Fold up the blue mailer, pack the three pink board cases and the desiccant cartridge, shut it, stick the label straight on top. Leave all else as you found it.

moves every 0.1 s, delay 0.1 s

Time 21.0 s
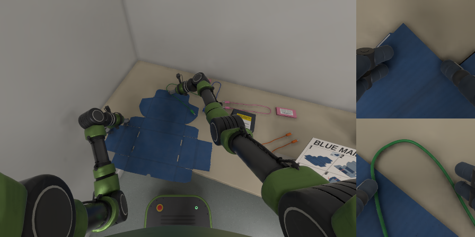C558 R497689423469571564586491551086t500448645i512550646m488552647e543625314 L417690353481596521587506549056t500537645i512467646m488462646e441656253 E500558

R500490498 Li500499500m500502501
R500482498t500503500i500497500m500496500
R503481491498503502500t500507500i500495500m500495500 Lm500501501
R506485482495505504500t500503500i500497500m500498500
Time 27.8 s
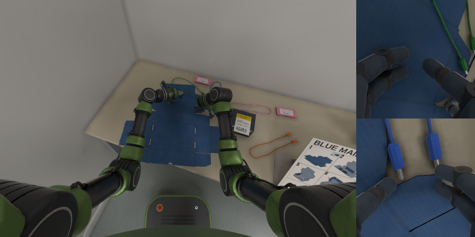C558 R538689375514598511587493451042t500470646i512529647m488529647e552651276 L504679395538581544584450521014t500516646i512485647m488485646e452648282 E500558

L574507498488502491500
L571511499485502489500
R500501499 L566516499481502487500
L548519499484502489500
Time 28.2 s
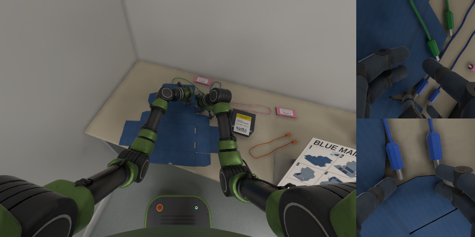C558 R538690375515598511586493450042t500470646i512529647m488529647e552651276 L527683395548582531579444527014t500516646i512485647m488485646e460643291 E500558

L528520500
L513515504
R499501497 L507509510
R495501490500501500500 L504502511
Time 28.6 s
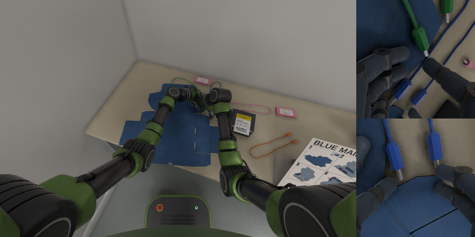C558 R538690375515598511586493450042t500470646i512529647m488529647e552651276 L535688396553582523575442531014t500516646i512485647m488485646e463638297 E500558

R491501480500502500500t500499499
R488501474500504500500
R487501472500504500500m500501500 Lm500498501
R487501472500504500500 Li500498501
